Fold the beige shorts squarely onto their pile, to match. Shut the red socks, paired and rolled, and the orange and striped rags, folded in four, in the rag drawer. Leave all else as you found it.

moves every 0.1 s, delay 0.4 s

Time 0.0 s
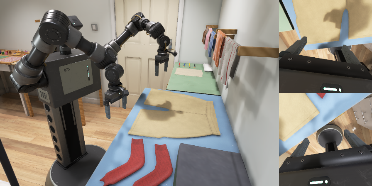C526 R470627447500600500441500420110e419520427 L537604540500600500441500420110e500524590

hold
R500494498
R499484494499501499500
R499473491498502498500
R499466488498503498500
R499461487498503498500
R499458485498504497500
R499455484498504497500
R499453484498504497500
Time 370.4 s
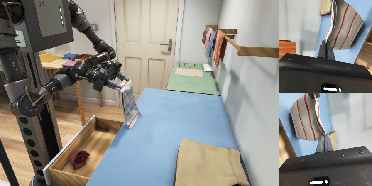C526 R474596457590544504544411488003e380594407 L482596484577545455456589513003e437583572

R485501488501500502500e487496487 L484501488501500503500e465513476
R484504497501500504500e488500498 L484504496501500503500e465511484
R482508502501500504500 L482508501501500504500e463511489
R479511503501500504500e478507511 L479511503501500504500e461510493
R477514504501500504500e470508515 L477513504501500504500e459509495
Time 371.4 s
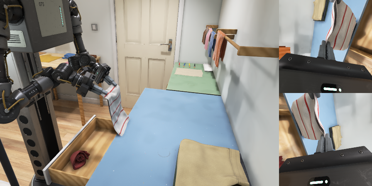C526 R457600445585553505553416485003e361593398 L464600471573554457448584516003e399598551

R481513506501501505500e480501510 L481512505501500505500e464498497
R481512505501500504500e475501512 L481512506502500504500e471498499
R481512506501500504500 L481511506502500504500
R482512505502500504500 L482512506501500504500
R483512505502500505500 L482512505501500505500e480498502
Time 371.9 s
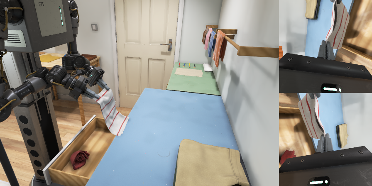C526 R447606447581558506558420484003e354593401 L455606474569559458442580516003e384598550

R482512505501500505500 L483513505501500505500e474496500
R482512505501500505500 L482512504502500505500e475495499
R483511505501500504500 L482511505502500504500e482496503
R489508503501500503500 L488508504501500503500e491498503
L496504502
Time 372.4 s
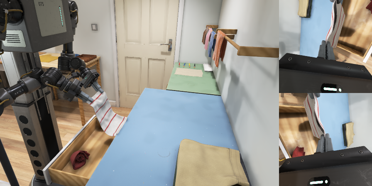C526 R438612450577564507564425482003e344593404 L446612477565565460436575518003e373598551

hold
hold
hold
hold
hold
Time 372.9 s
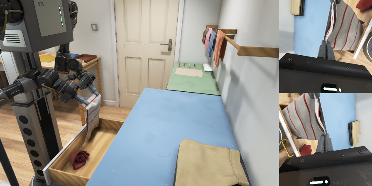C526 R431616451573568508568429480003e340592404 L439617478561569461432571520003e365596552

hold
hold
hold
hold
hold
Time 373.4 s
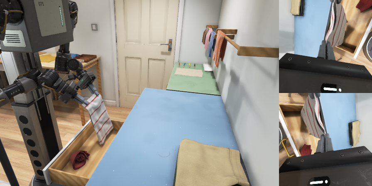C526 R431616451573568508568429480003e340592404 L439617478561569461432571520003e365596552

hold
hold
hold
hold
hold
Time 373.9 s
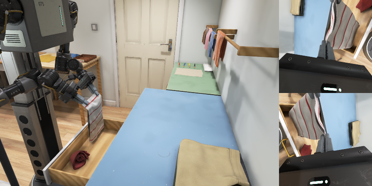C526 R432616451573568508568429480003e340592404 L439617478561569461432571520003e365596552

hold
hold
hold
hold
hold
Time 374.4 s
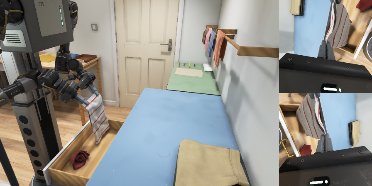C526 R432616451573568508568429480003e340592404 L439617478561569461432571520003e365596552

hold
hold
hold
hold
hold
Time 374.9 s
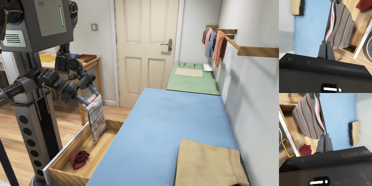C526 R432616451573568508568429480003e340592404 L439617478561569461432571520003e365596552

hold
hold
hold
hold
hold
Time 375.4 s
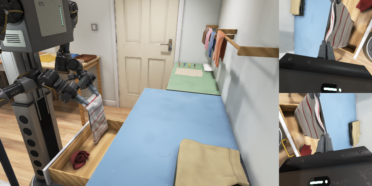C526 R432616451573568508568429480003e340592404 L439617478561569461432571520003e365596552

hold
hold
hold
hold
hold
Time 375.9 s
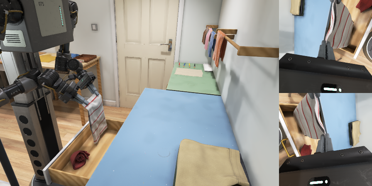C526 R432616451573568508568429480003e340592404 L439617478561569461432571520003e365596552

hold
hold
hold
hold
hold
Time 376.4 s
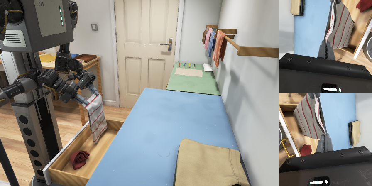C526 R432616451573568508568429480003e340592404 L439617478561569461432571520003e365596552

hold
hold
hold
R498500499499501501500e493502510 L499501498499501501500
R497500497498502501500e487502520 L499502496498502501500
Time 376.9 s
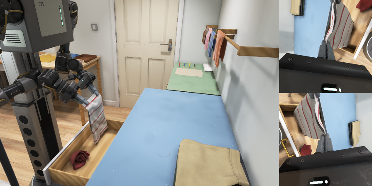C526 R432616451573568508568429480003e340592404 L439617478561569461432571520003e365596552

R497500496497503502500e485503526 L499502495497503501500
R498500496497503502500e486502528 L500503495497503502500
R498501497497504502500e488503529 L502504495497503502500
R499502496e489501528 L503505496498503502500
R502504496499502502500e494501521 L504507497499502503500
R505507497500501504500e502502510 L506510498500501504500
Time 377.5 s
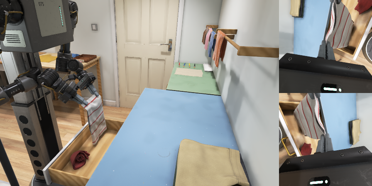C526 R431616450572569504569430481003e335593413 L439617477559569457432570520003e368597555

R509511497501500504500e512502496 L510513497501500504500
R513515496501500504500e518503484 L512515496501500504500
R516517495501500504500 L515516495501500504500
R516518495501500504500 L515517495501500505500
R515518495502500504500 L515517496501501504500
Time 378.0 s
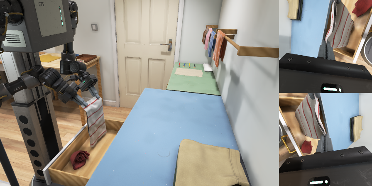C526 R431618449569572500570432480003e333594421 L441620475554570454430568520003e373598558

R515517496502500504500 L514517496501501504500
R516516495501500504500 L515517496501500503500
R516517495501499504500 L516517495501500504500
R517518495501499503500 L517518495
R517518495502500503500 L517519495500500503500
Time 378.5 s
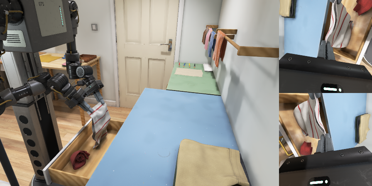C526 R438626447565576501575437478003e343595411 L448628473549575455425563522003e381599559

R517518495502500503500 L517519495501500504500
R518519495501500504500 L518519495501500504500
R519520495501499504500 L519520495501500503500
R520521495501499503500 L520521494501500503500
R520521494502500503500 L521521494501500504500
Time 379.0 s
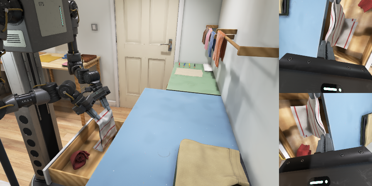C526 R448636444560580502578442477003e353593400 L457639470545578457422558523003e386599555

R519520495502500503500 L520520494
R513513496 L513513497500500502500
L505505499
hold
hold
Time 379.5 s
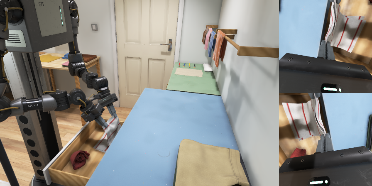C526 R457646441556583504581447477003e357594403 L465648467541581458418553524003e391598548

hold
R500500500500500501500
hold
R500504501500500501500 L500503500501500501500
R499511501501500503500 L498510501502500503500
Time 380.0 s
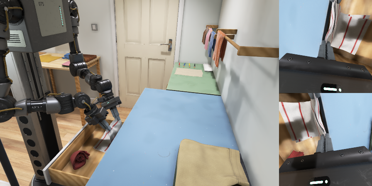C526 R460649440554584505582448476003e360595404 L469651467539582458418552523003e394598546

R498517502502500504500 L497516501502501505500
R497519502503500505500 L497519502503501505500
R495520502503501505500 L497519503503500505500
R494519502503501506500 L495518503503500505500
R494517503503501506500 L494516503503500505500
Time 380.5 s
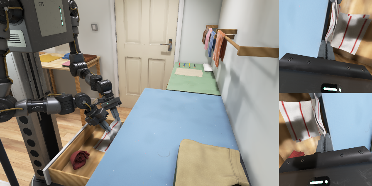C526 R460652440552585505584451476003e361595406 L468654467537583459416549524003e395597545

R494516503503500505500 L494515503503501505500
R493517503503500505500 L493516504503501506500
R492517504503500505500 L492516504503500506500
R491516505503501505500 L490515504503500505500
R488515505503501505500 L489514505503501505500
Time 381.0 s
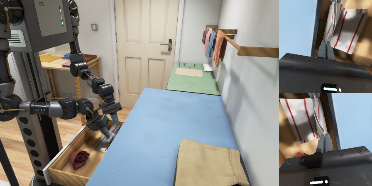C526 R457661442544589509587460473003e362596410 L466663468530588463413541527003e397597542

R486515506504501506500 L488513506503501505500
R487513506504501506500 L488511506504501506500
R488511506503500505500 L488509505504501505500
R489509504502500503500 L489507504
R490508504502501502500 L490507504501501502500
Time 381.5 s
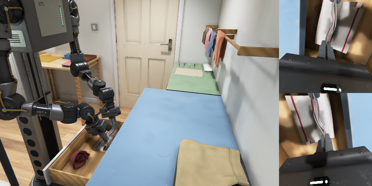C526 R453669444537592514590469470003e362597414 L462670470521592467410531530003e398596540

R490506504 L491506504501501502500
R490505504501501501500 L491505504
R491504503501500501500 L491503503502500501500
R493503503501500501500 L493502502502500501500
R496501501501500501500 L497501501
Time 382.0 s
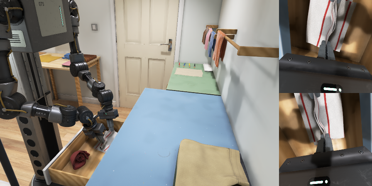C526 R447674446531593518591476467003e360598416 L456675472515594471409525533003e397596541

hold
R500500500
hold
R500500501500500500511 L499500500500500500511
R498499501 L497499501
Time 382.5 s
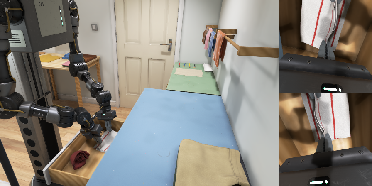C526 R443676447530594519592477467003e358598416 L453676473514595473408523533003e395597541

R495499502500500500524 L494499502500500500527
R492498502 L493498502e491501502
R491498502500500500505 L492498502500500500511
R490497502 L491496502
R490495503500500499500 L490495503499500499500
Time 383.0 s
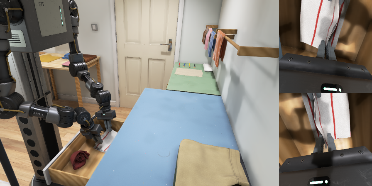C526 R443676448530594519592478467028e358597416 L452676474514595473408523533022e394597542

R491493503 L490493503
R491491503499500499500 L490492504499500499500
R491487503499500497500 L491487502499500498500
R492483503498500496500 L492484502499500496500
R493479502498500495500 L494479502499500495500
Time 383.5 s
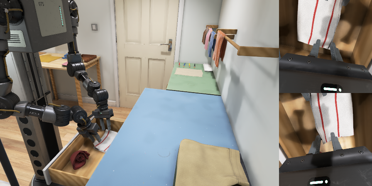C526 R439674449530593519591477467033e354597416 L448674475514595472409523533033e391597544

R496475501498500495503 L495475502498500495503
R498472501498500494500 L499472501498500494500
R502470499497500492500 L502470499497500492500
R505468499497500491500 L506467499497500491500e504501518
R507466499497500491500 L507466498496500491500
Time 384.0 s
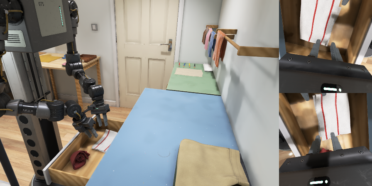C526 R434664450536592516590470468033e345596412 L444665476520593470410530533033e385598552

R505476500498500494500 L505476498497500494500
R502489499 L502490500499500497500
hold
hold
hold
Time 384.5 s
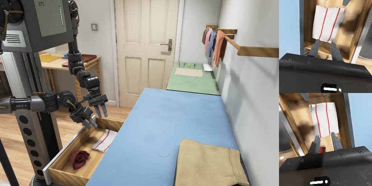C526 R436650450548587513585458469036e342594408 L446650476532588466415543531036e386599559

R514487501497501493500 L516487502497501494500
R527474501494501488503 L532473505495502488503
R534466500493501485500e518505508 L541465508493503485500
R535465500493501485500 L540466508493503485500
R534465500493501484500 L539465507492502485500
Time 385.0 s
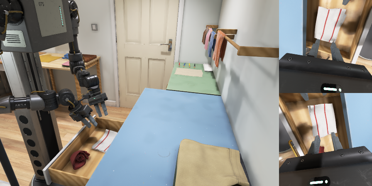C526 R438647449551585511583454470036e342594406 L448648476535587464417546530036e388599561

R532465500492501484500 L539465506492502485500
R532466499492501484500 L538465506492503485500
R532466500493501485500 L538466507493503485500
R533466500493501484500 L538465507493502484500
R532466501493501484503 L537466507492502484503
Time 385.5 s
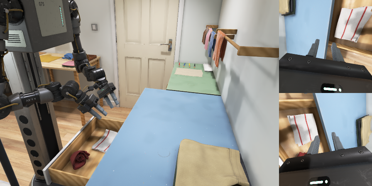C526 R453632450570572502570433475039e349596410 L466632479552572454431567527039e394598568

R531465500493501484500 L537465507492502484500
R530466500493501485500 L536466507493502485500
R530466501493501485500 L535466506493503485500
R530466501493501485500 L535467507493503485500
R530466501493500484500 L535466508492503485500
